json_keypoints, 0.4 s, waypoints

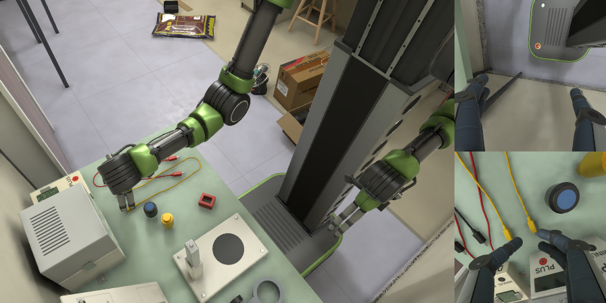R 589 -208 61, 11 -1 -99, 28 96 2, 24, tips 0 -21 146, 12 20 147, -12 20 147. L 94 221 67, 20 0 -98, -98 0 -20, 126, tips 0 75 145, 12 -74 147, -12 -74 147. Base. Camera 624 283 873, -38 -46 -81, -81 59 4
{"right": {"points": [575.9, -205.9, 179.8, 583.3, -228.5, 60.2, 595.3, -186.5, 61.0], "thumb": [0.0, -21.0, 145.6], "index": [11.5, 19.7, 146.8], "middle": [-11.5, 19.7, 146.8]}, "left": {"points": [70.3, 221.1, 184.8, 22.3, 220.5, 52.8, 165.5, 220.8, 81.5], "thumb": [0.0, 75.2, 145.4], "index": [11.5, -74.1, 146.5], "middle": [-11.5, -74.1, 146.5]}, "base": [0.0, 0.0, 0.000]}

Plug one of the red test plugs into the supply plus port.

{"right": {"points": [573.8, -200.3, 161.6, 580.4, -223.1, 41.9, 592.5, -180.3, 42.7], "thumb": [0.0, -21.5, 145.5], "index": [11.5, 20.1, 146.9], "middle": [-11.5, 20.1, 146.9]}, "left": {"points": [69.5, 221.1, 184.7, 21.6, 220.4, 52.6, 164.8, 220.7, 81.4]}, "base": [0.0, 0.1, 0.000]}
